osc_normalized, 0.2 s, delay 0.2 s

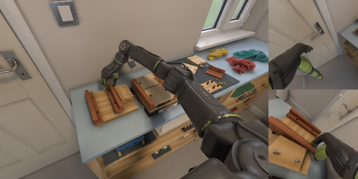R 609 -150 61, 3 3 -100, 4 100 3, 13, tips 15 33 124, 24 61 126, 6 61 125, -10 40 59, -21 39 53. L 480 329 317, 0 0 -100, -100 0 0, 96, tips 15 12 123, 21 -106 124, 4 -106 125, -13 -107 122, -28 -104 102. Base. Camera 97 -36 513, 65 -33 -69, -45 -89 0

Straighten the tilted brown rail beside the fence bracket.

[-0.006, -0.002, 0.026, 0.001, -0.039, -0.005, 0.99, 0.000, 0.000, 0.000, 0.000, 0.000, 0.000, -0.002, -0.006, -0.002, 0.000, 0.006, -0.009, 0.000, 0.000, 0.000, 0.002, 0.000, -0.001, 0.000, 0.000, 0.000, -1.00, 0.000, 0.000, 0.000, 0.000, 0.000, 0.000, 0.000, 0.000, 0.000, 0.000, 0.000, 0.000, 0.000, 0.000, 0.000, 0.000, 0.000, 0.000]
